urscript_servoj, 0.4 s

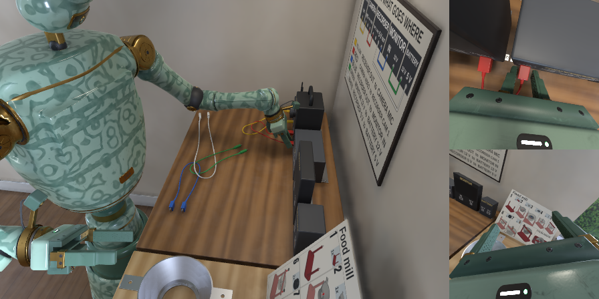R joints -15 39 24 143 -126 46 -60, 418 -272 1167, 87 49 -9, 44 -65 62, 110. L joints 15 37 5 89 56 -90 40, 500 503 893, 45 15 -88, 31 -95 0, 30. Torso joints 394. Base. Camera 744 -469 1632, -38 69 -62, 89 46 -3
servoj([-0.2540, 0.6776, 0.4114, 2.4959, -2.2034, 0.8000, -1.0519]) # right
rq_move(0) # right
servoj([0.2663, 0.6378, 0.0934, 1.5527, 0.9706, -1.5721, 0.6935]) # left
rq_move(186) # left
set_torso([0.394])
set_base([0.000, 0.000, 0.0000])

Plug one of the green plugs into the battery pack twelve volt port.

servoj([-0.2549, 0.6774, 0.4123, 2.4962, -2.2023, 0.7996, -1.0526]) # right
servoj([0.2395, 0.6569, 0.1209, 1.6379, 1.0225, -1.6550, 0.7512]) # left
rq_move(174) # left
